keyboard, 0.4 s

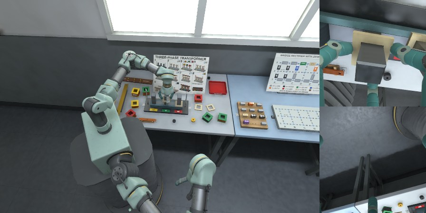R 133 923 221, 0 100 0, -51 0 86, 142, tips 0 -82 147, 71 41 147, -71 41 147. L 16 1071 844, -2 100 -3, 83 3 55, 57, tips 0 37 147, 34 -20 147, -29 -17 145. Base. Camera 1175, -3 81 59, 100 3 0

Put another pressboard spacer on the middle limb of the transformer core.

L> f33 s1 x15 index 1 -2 0
